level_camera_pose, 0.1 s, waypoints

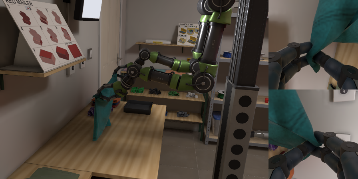R -108 341 1619, -93 34 15, -34 -94 5, 0, tips 0 -3 145, 12 7 148, -12 0 145. L -169 390 1281, -93 35 15, 34 94 -6, 0, tips 0 5 145, 12 -9 146, -12 -8 147. Base. Camera 678, 1 27 96, 100 -4 0
R473585655407534515466406505000t500500500i500500500m500500500 L458597570407535515534594494000t500500500i500500500m500500500 B500500500

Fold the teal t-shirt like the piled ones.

R466581657407535515466406506000t500522487i500478489m500488494 L451594572407534515534594494000t500477487i500515493m500519491
